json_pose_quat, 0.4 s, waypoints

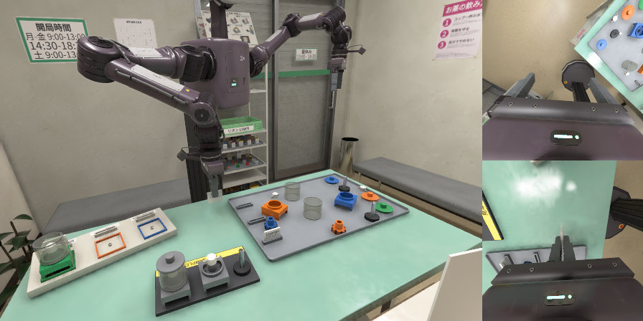R 250 -361 90, 0 0 -100, -80 59 0, 4. L 482 284 377, 0 0 -100, 0 -100 0, 110. Base. Camera 698 -882 452, -51 79 -35, 85 53 -5
{"right": {"position": [0.250, -0.361, 0.090], "rotation": [0.001, -0.450, 0.893, -0.001], "gripper": 0.004}, "left": {"position": [0.482, 0.284, 0.377], "rotation": [0.000, -1.000, 0.000, 0.000], "gripper": 0.110}, "base": [0.000, 0.000, 0.000]}

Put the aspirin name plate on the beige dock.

{"right": {"position": [0.155, -0.474, 0.100], "rotation": [-0.001, -0.509, 0.861, 0.000], "gripper": 0.000}}
